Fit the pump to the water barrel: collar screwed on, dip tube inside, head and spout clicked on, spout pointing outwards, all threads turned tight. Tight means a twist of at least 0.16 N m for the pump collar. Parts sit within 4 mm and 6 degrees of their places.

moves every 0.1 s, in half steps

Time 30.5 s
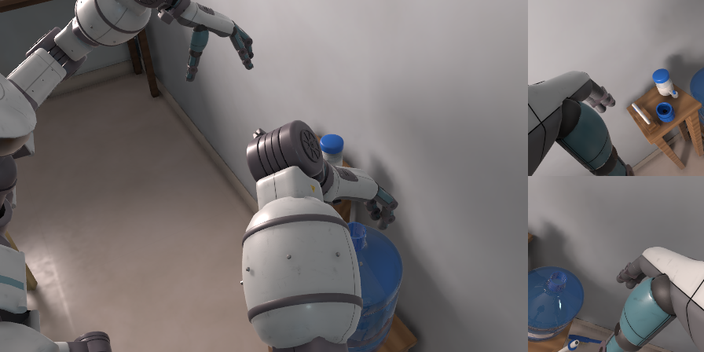C543 R530668399500600500593500536119t521486652i530630654m506630655e504652280 L469652514500600500407500463119t522514652i530370654m506370654e358660549

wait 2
Li501500500m501500500
Li503500500m502500500
Li503500500m503500500
hold
Li501500500
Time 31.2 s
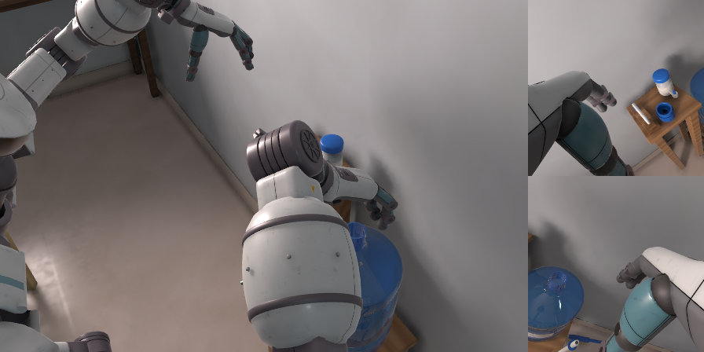C543 R530668399500600500593500536119t521486652i530630654m506630655e504652280 L469652514500600500407500463119t522514652i533371654m509370654e358660549

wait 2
R501500498 L503502500i500501500
R505500486 L512510497t500497501i500506501m500504500
R509500470 L527524493500498500500t500493501i500510501m500507500
R517500446 L548542488500496500500t500490501i500511500m500510500
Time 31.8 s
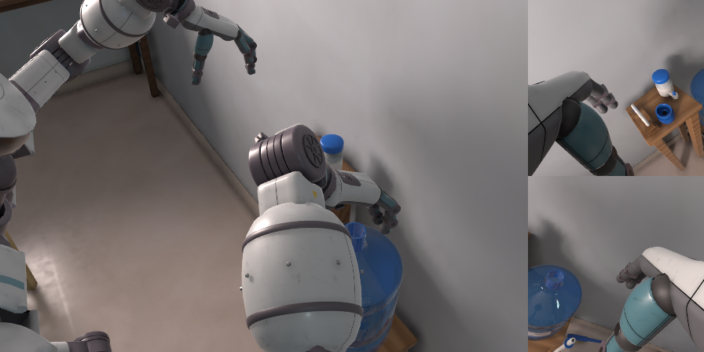C543 R531668395500600500593500536119t521486652i530630654m506630655e503652277 L472655514500600500407500462111t522509653i533379655m509375654e361661549

R525500427 L566558481500494500500t500489500i501511500m500511500
R531500416 L575566478501494498500t500490500i501510500m500511500
R530500413e448490421 L578568477501494498500t500490500i500510500m500511500
R527500414e446486424 L578566480501494498500t500489500i500510500m500511500
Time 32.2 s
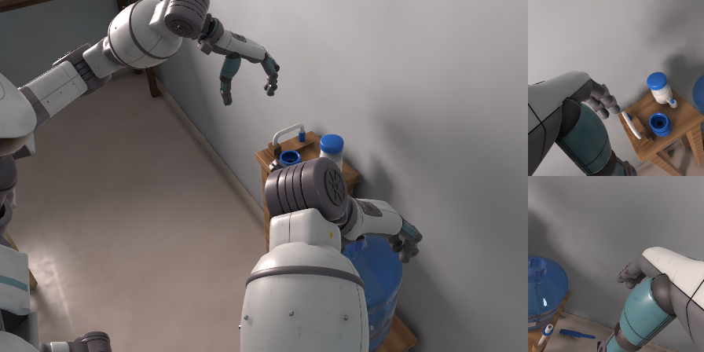C543 R537668378500600500593500536119t521486652i530630654m506630655e494652262 L488668509500600500409500458084t522496653i534393655m509389654e373670546

R526498415e445488429 L576566480500494497500t500489500i500505500m500510500
R528500417e445488433 L576566480501494496500t500495500i500504500m500505500
R529500415 L576566480502494497500t500496500m500503500
R529500415 L567558482501494498500t500493500i500505500m500503500
